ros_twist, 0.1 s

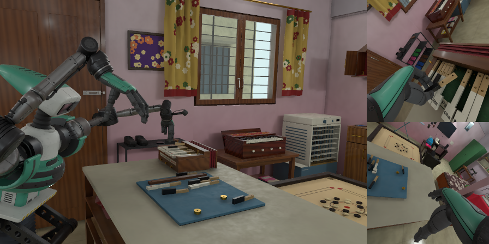R 482 -241 358, 0 0 -100, 100 0 0, 96, tips 15 -12 123, 21 106 124, 4 106 125, -13 107 122, -28 104 102. L 545 539 140, -3 0 -100, -3 -100 0, 8, tips 16 -36 124, 24 -59 126, 6 -59 125, -10 -41 59, -22 -40 53. Base. Camera 694 -1095 466, -4 99 -13, 100 5 2

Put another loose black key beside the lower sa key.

right_twist: {linear: {x: 0.000, y: 0.000, z: 0.000}, angular: {x: 0.00, y: 0.00, z: 0.00}}
right_gripper: {position: 0.096}
right_thumb: {thumb_x: 0.000, thumb_y: 0.000, thumb_z: 0.000}
right_index: {index_x: 0.000, index_y: 0.000, index_z: 0.000}
right_middle: {middle_x: 0.000, middle_y: 0.000, middle_z: 0.000}
right_ring: {ring_x: 0.000, ring_y: 0.000, ring_z: 0.000}
right_little: {little_x: 0.000, little_y: 0.000, little_z: 0.000}
left_twist: {linear: {x: -0.004, y: 0.133, z: -0.032}, angular: {x: 0.05, y: 0.03, z: 1.06}}
left_gripper: {position: 0.000}
left_thumb: {thumb_x: 0.000, thumb_y: 0.000, thumb_z: 0.000}
left_index: {index_x: 0.000, index_y: 0.000, index_z: 0.000}
left_middle: {middle_x: 0.000, middle_y: 0.000, middle_z: 0.000}
left_ring: {ring_x: 0.000, ring_y: 0.000, ring_z: 0.000}
left_little: {little_x: 0.000, little_y: 0.000, little_z: 0.000}
cmd_vel: {linear: {x: 0.000, y: 0.000}, angular: {z: 0.00}}
